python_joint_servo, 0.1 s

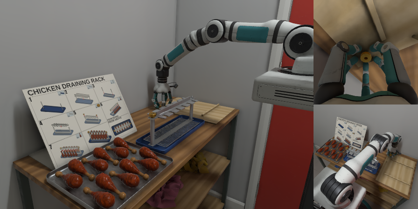R joints 10 78 46 0 56 -108, 763 -118 804, 0 0 -100, -14 99 0, 44, tips 0 -30 146, 28 -9 147, 18 24 147, -17 24 147, -29 -9 146. Torso joints 745. Base. Camera -10 964 1234, 57 -76 -30, -80 -60 2
arm.servo_j([0.167, 1.355, 0.806, 0.000, 0.981, -1.882])
arm.gripper.move(0.044)
arm.move_thumb(0.000, -0.030, 0.146)
arm.move_index(0.028, -0.009, 0.147)
arm.move_middle(0.018, 0.024, 0.147)
arm.move_ring(-0.017, 0.024, 0.147)
arm.move_little(-0.029, -0.009, 0.146)
torso.move(0.745)
base.move(0.000, 0.000, 0.000)

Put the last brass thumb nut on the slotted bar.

arm.servo_j([0.166, 1.352, 0.811, 0.000, 0.978, -1.881])
arm.gripper.move(0.041)
arm.move_thumb(0.000, -0.029, 0.146)
arm.move_index(0.026, -0.008, 0.147)
arm.move_middle(0.015, 0.022, 0.147)
arm.move_ring(-0.016, 0.022, 0.147)
arm.move_little(-0.028, -0.009, 0.147)
